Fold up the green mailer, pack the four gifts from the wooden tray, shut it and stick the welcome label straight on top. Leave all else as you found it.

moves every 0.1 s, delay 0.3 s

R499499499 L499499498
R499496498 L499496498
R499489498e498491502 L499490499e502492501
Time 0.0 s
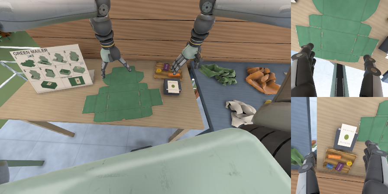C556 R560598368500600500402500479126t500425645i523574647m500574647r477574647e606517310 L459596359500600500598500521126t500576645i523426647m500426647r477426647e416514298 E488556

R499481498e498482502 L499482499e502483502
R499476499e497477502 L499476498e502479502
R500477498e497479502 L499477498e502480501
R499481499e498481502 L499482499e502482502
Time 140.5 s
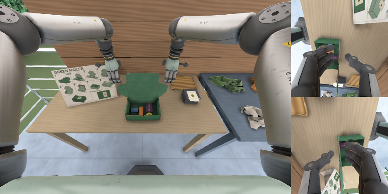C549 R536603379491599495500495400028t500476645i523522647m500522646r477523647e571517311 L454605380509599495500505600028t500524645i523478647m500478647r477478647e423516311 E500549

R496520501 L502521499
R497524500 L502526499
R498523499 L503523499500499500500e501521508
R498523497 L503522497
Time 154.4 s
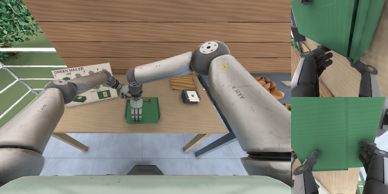C549 R485644343497600501501501400110t500435645i523563646m500563647r477562647e549536318 L476660388566575501425566500036t500528644i523474646m500474646r477474646e417569315 E500549

R497510500515500500500
R497511500518500501500
R498511502519500501500m500499500
R498511504517500501500i500497501
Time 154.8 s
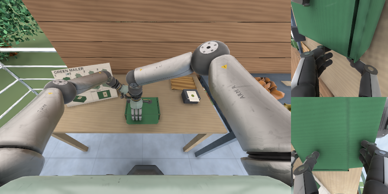C549 R484646344497600508501508400111t500435645i523564646m500563647r477563647e549536317 L476660388566575501425566500036t500528644i523474646m500474646r477474646e417569315 E500549

R498510505514500501500i500497501
R500508505510500501500m500498501r500499500
R500507504i500495502
R500506502501501500500m500496502r500497501
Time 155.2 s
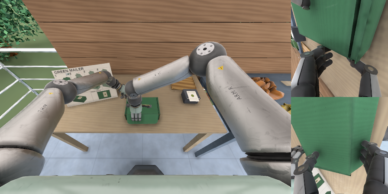C549 R484649345496596529502529404112t500435645i523564646m500564646r477564646e547537318 L476659388566575501425566500036t500528644i523474646m500474646r477474646e417569316 E500549

R500503498497501500500i500493503m500495502e498502500
R500497491492501500500r500497501e503498500
R501492484488501501500m500496501r500497501e506496500
R501491477492501501500r500499500
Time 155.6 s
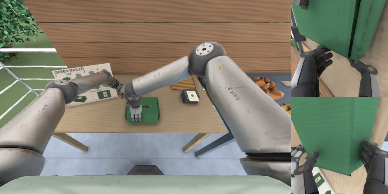C549 R483649346496595532502532405113t500435645i523565645m500565646r477565646e546537318 L476659388566575501425566500036t500528644i523474646m500474646r477474646e417569316 E500549

R501493474m500501500r500501500
R501495483i500502500
R501498493i500503499m500502499
Ri500503499
